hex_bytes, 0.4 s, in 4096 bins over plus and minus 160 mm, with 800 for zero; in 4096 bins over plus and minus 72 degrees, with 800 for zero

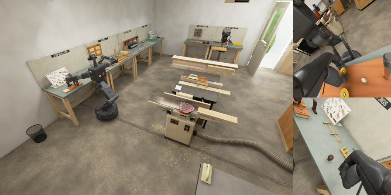R -1075 1223 2896, 0 100 -1, -100 0 -3, 0, tips 21 44 80, 17 48 125, 6 44 75, -10 40 67, -22 38 60. L -1428 1384 2317, 1 100 1, -97 0 24, 23, tips 18 -27 125, 25 -64 125, 6 -66 125, -10 -41 57, -22 -41 51. Base. Camera 2289, -1 59 80, 100 1 0

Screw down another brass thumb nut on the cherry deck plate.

80D8017F9800800800FFF8008008008008008008008008008008008008008008008157FF8047F97FB2D4B7880282B7F87F77E57F68007E9800800800800800800800800800800
